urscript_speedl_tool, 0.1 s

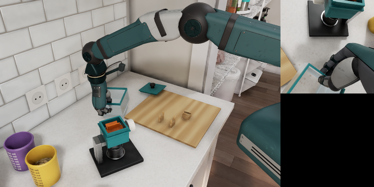R -121 529 761, 21 80 56, -23 60 -77, 4, tips 15 36 123, 21 54 125, 4 57 125. Base. Camera 613, 0 52 85, 100 0 0

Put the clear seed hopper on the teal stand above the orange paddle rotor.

speedl(in_tool([-0.001, -0.007, -0.008, 0.00, 0.00, 0.00]), a=5)
rq_move(255)
set_thumb([0.000, 0.000, 0.000])
set_index([0.000, 0.000, 0.000])
set_middle([0.000, 0.000, 0.000])
set_base([0.000, 0.000, 0.00])
